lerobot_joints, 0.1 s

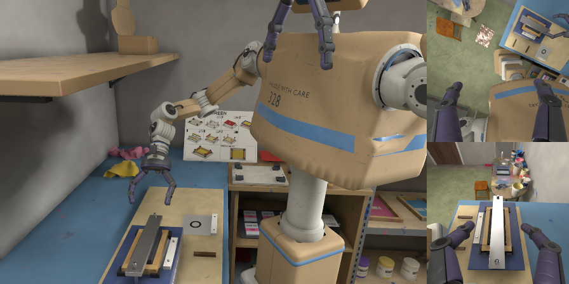R joints 24 47 -36 100 -51 -5 133, 401 -166 214, 34 69 -63, 90 -44 0, 85, tips 0 -51 146, 0 51 147. L joints 165 16 -106 105 -83 71 -98, 219 176 624, 0 0 -100, 0 -100 0, 126, tips 0 75 146, 0 -74 147. Torso joints 697. Base. Camera 531 573 644, -38 -87 -33, -92 39 2
{"right_j1.pos": 23.7, "right_j2.pos": 47.2, "right_j3.pos": -36.3, "right_j4.pos": 100.3, "right_j5.pos": -50.5, "right_j6.pos": -4.9, "right_j7.pos": 133.1, "right_grip.pos": 67, "right_thumb_x.pos": 0.0, "right_thumb_y.pos": -50.9, "right_thumb_z.pos": 146.1, "right_index_x.pos": 0.0, "right_index_y.pos": 50.5, "right_index_z.pos": 146.8, "left_j1.pos": 165.0, "left_j2.pos": 16.3, "left_j3.pos": -105.7, "left_j4.pos": 104.8, "left_j5.pos": -83.0, "left_j6.pos": 71.1, "left_j7.pos": -98.3, "left_grip.pos": 100, "left_thumb_x.pos": 0.0, "left_thumb_y.pos": 74.6, "left_thumb_z.pos": 146.0, "left_index_x.pos": 0.0, "left_index_y.pos": -74.1, "left_index_z.pos": 146.5, "t1.pos": 696.5, "forward.pos": 0.0, "left.pos": 0.0, "turn_left.pos": 0.0}

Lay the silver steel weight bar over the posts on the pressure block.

{"right_j1.pos": 23.8, "right_j2.pos": 48.0, "right_j3.pos": -35.8, "right_j4.pos": 101.0, "right_j5.pos": -51.2, "right_j6.pos": -4.1, "right_j7.pos": 133.9, "right_grip.pos": 68, "right_thumb_x.pos": 0.0, "right_thumb_y.pos": -51.4, "right_thumb_z.pos": 145.9, "right_index_x.pos": 0.0, "right_index_y.pos": 51.0, "right_index_z.pos": 146.7, "left_j1.pos": 165.0, "left_j2.pos": 16.4, "left_j3.pos": -105.8, "left_j4.pos": 104.8, "left_j5.pos": -83.0, "left_j6.pos": 71.1, "left_j7.pos": -98.4, "left_grip.pos": 100, "left_thumb_x.pos": 0.0, "left_thumb_y.pos": 74.6, "left_thumb_z.pos": 146.0, "left_index_x.pos": 0.0, "left_index_y.pos": -74.1, "left_index_z.pos": 146.5, "t1.pos": 696.5, "forward.pos": 0.0, "left.pos": -0.1, "turn_left.pos": 0.0}
